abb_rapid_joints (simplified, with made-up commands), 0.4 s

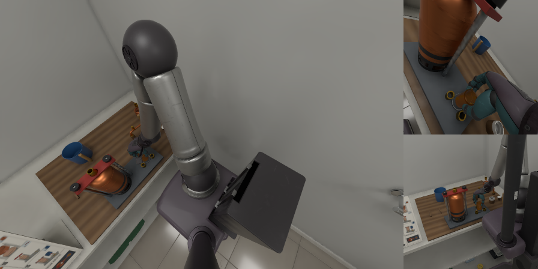R joints 24 30 21 137 -36 -18 1, 407 52 855, -1 0 -100, 88 48 -1, 32, tips 15 23 124, 24 69 126, 6 70 125, -11 43 56, -22 42 51. Torso joints 678. Base. Camera -19 99 1548, 30 -42 -86, -81 -58 0
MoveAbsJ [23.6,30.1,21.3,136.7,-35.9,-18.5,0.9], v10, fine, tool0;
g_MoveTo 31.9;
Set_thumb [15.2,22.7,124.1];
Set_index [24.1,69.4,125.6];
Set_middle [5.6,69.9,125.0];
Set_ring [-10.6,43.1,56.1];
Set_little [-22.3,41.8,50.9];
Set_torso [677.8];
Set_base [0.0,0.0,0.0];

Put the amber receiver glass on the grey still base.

MoveAbsJ [23.0,32.1,20.0,136.5,-35.5,-19.9,-0.2], v20, fine, tool0;
g_MoveTo 17.4;
Set_thumb [17.7,46.3,117.2];
Set_index [22.4,57.3,122.6];
Set_middle [6.3,59.1,121.2];
Set_ring [-10.8,43.3,55.9];
Set_little [-21.9,41.8,50.8];
Set_base [-0.1,0.0,0.0];
